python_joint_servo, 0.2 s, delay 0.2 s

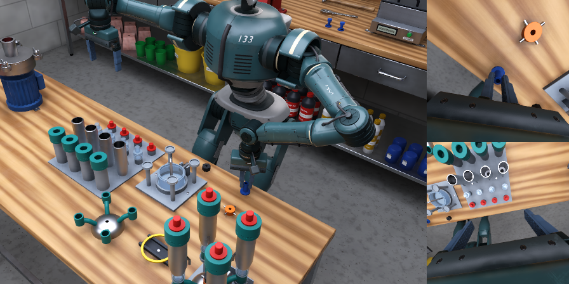R joints 106 77 -81 121 -73 110 -134, 340 -337 319, 0 0 -100, 0 -100 0, 110. L joints 86 54 -124 135 -120 67 -63, 271 200 32, 0 0 -100, 48 -88 0, 17. Torso joints 385. Base. Camera 1140 658 949, -65 -45 -61, -59 81 4
right.servo_j([1.857, 1.352, -1.411, 2.104, -1.279, 1.912, -2.333])
right.gripper.move(0.110)
left.servo_j([1.500, 0.942, -2.162, 2.356, -2.091, 1.166, -1.105])
left.gripper.move(0.017)
torso.move(0.385)
base.move(0.000, 0.000, 0.000)

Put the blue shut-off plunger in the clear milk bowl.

right.servo_j([1.857, 1.352, -1.411, 2.104, -1.280, 1.911, -2.334])
left.servo_j([1.564, 0.938, -2.098, 2.394, -1.981, 1.226, -1.062])
left.gripper.move(0.000)
